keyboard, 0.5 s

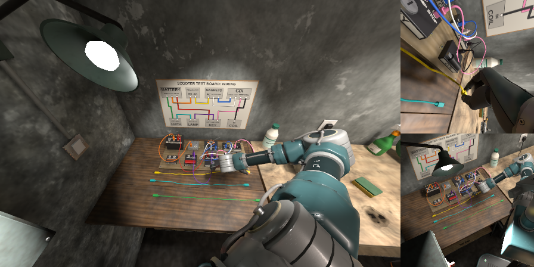R 250 634 410, 59 79 -17, 30 -2 95, 0, tips 14 37 124, 16 57 125, 6 45 63, -10 41 57, -22 41 51. Base. Camera 718, 0 66 75, 100 0 0

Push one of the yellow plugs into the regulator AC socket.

> a27 r55 s40 i5 e18 j9 ring 0 1 -1 little 0 1 0
